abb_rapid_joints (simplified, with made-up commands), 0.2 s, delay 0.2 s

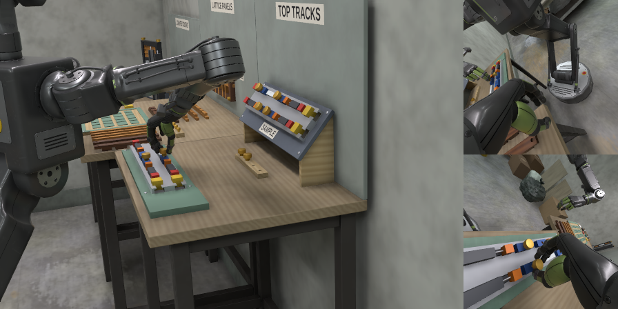R joints 112 57 -124 121 121 -32 -56, 383 -118 71, 17 11 -98, -9 99 10, 18, tips 14 30 124, 24 63 125, 6 64 126, -10 43 56, -22 42 51. L joints 87 62 -91 86 124 -97 -106, 403 321 66, 0 0 -100, 66 75 0, 30, tips 15 -24 124, 24 -69 125, 6 -70 125, -10 -40 66, -21 -39 60. Torso joints 383. Base. Camera -781 -1276 516, 75 59 -28, 60 -80 -6
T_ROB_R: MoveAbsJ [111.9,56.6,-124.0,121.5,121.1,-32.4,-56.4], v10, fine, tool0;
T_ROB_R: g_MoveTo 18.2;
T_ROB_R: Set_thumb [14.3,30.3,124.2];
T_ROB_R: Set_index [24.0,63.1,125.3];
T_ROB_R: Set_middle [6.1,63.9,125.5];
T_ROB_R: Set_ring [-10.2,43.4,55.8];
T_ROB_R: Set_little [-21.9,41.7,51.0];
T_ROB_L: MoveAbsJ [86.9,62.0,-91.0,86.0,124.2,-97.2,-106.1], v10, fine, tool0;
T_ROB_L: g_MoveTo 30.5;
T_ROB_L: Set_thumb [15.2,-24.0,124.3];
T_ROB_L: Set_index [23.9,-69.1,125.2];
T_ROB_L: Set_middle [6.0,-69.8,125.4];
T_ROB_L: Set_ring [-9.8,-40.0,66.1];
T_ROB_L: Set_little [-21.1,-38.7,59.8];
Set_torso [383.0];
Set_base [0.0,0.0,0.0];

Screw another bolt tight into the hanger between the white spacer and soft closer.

T_ROB_R: MoveAbsJ [107.6,47.7,-117.7,109.7,131.5,-51.2,-65.3], v300, fine, tool0;
T_ROB_R: g_MoveTo 29.1;
T_ROB_R: Set_thumb [14.2,24.4,124.3];
T_ROB_R: Set_index [24.2,68.3,125.3];
T_ROB_R: Set_middle [6.1,69.1,125.3];
T_ROB_R: Set_ring [-10.3,43.7,55.5];
T_ROB_R: Set_little [-21.2,40.9,51.3];
T_ROB_L: MoveAbsJ [86.9,61.9,-91.0,86.0,124.2,-97.1,-106.1], v10, fine, tool0;
T_ROB_L: Set_thumb [15.3,-23.9,124.3];
T_ROB_L: Set_index [23.9,-68.9,125.2];
T_ROB_L: Set_middle [5.9,-69.8,125.4];
T_ROB_L: Set_ring [-9.8,-40.0,66.0];
T_ROB_L: Set_little [-20.9,-38.7,59.8];
Set_base [0.0,-0.1,0.0];
